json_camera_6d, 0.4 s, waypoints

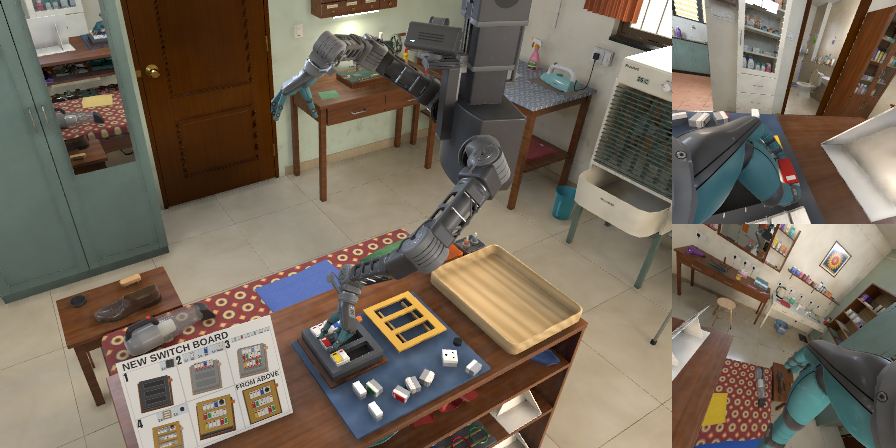R -122 -328 1656, 0 81 58, -99 6 -10, 96, tips 15 -12 123, 21 106 124, 4 106 125, -13 107 122. L -27 370 1713, -62 77 12, -49 -50 71, 25, tips 17 -18 124, 15 -72 125, 6 -45 63, -10 -43 56. Base. Camera 1380, 0 -82 -58
{"right": {"position": [-0.122, -0.328, 1.656], "rotation": [0.117, 0.576, -0.809, -0.993, 0.065, -0.098], "gripper": 0.096, "thumb": [0.015, -0.012, 0.123], "index": [0.021, 0.106, 0.124], "middle": [0.004, 0.106, 0.125], "ring": [-0.013, 0.107, 0.122]}, "left": {"position": [-0.027, 0.370, 1.713], "rotation": [-0.611, -0.386, -0.691, -0.489, -0.503, 0.713], "gripper": 0.025, "thumb": [0.017, -0.018, 0.124], "index": [0.015, -0.072, 0.125], "middle": [0.006, -0.045, 0.063], "ring": [-0.010, -0.043, 0.056]}, "base": [0.000, 0.000, 0.000]}

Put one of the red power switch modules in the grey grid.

{"right": {"position": [-0.122, -0.328, 1.655], "rotation": [0.117, 0.575, -0.810, -0.993, 0.064, -0.098], "gripper": 0.096, "thumb": [0.015, -0.012, 0.123], "index": [0.021, 0.106, 0.124], "middle": [0.004, 0.106, 0.125], "ring": [-0.013, 0.107, 0.122]}, "left": {"position": [-0.027, 0.373, 1.717], "rotation": [-0.611, -0.385, -0.692, -0.490, -0.503, 0.712], "gripper": 0.010, "thumb": [0.017, -0.043, 0.118], "index": [0.018, -0.048, 0.118], "middle": [0.006, -0.045, 0.063], "ring": [-0.010, -0.043, 0.056]}, "base": [0.000, 0.000, 0.000]}
